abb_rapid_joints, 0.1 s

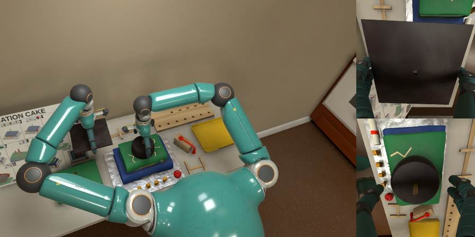R joints 149 25 -89 84 121 -83 83, 400 133 182, 1 -1 -100, 100 8 0, 117, tips 0 -67 145, 12 66 146, -12 67 146. L joints 132 94 -81 105 -68 103 -136, 461 337 222, 0 0 -100, -100 -4 0, 126, tips 0 80 142, 12 -80 143, -12 -80 143. Torso joints 368. Base. Camera -243 307 1133, 58 -29 -76, -33 -94 11
T_ROB_R: MoveAbsJ [148.7,24.5,-88.6,84.4,121.5,-83.1,83.1], vmax, fine, tool0;
T_ROB_R: g_MoveTo 116.7;
T_ROB_R: Set_thumb [0.0,-67.2,145.4];
T_ROB_R: Set_index [11.5,66.5,146.4];
T_ROB_R: Set_middle [-11.5,66.6,146.5];
T_ROB_L: MoveAbsJ [132.2,94.3,-80.9,104.7,-67.7,102.7,-136.1], vmax, fine, tool0;
T_ROB_L: g_MoveTo 126.1;
T_ROB_L: Set_thumb [0.0,80.0,142.0];
T_ROB_L: Set_index [11.5,-79.7,142.9];
T_ROB_L: Set_middle [-11.5,-79.5,143.0];
Set_torso [368.2];
Set_base [0.0,0.0,0.0];

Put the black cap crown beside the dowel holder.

T_ROB_R: MoveAbsJ [147.5,24.0,-89.3,85.4,120.1,-81.4,83.9], vmax, fine, tool0;
T_ROB_R: g_MoveTo 116.5;
T_ROB_R: Set_thumb [0.0,-67.5,145.3];
T_ROB_R: Set_index [11.5,66.0,146.1];
T_ROB_R: Set_middle [-11.5,66.6,146.0];
T_ROB_L: Set_thumb [0.0,73.7,144.6];
T_ROB_L: Set_index [11.5,-74.1,145.4];
T_ROB_L: Set_middle [-11.5,-73.6,145.5];
Set_base [-0.2,0.2,0.0];
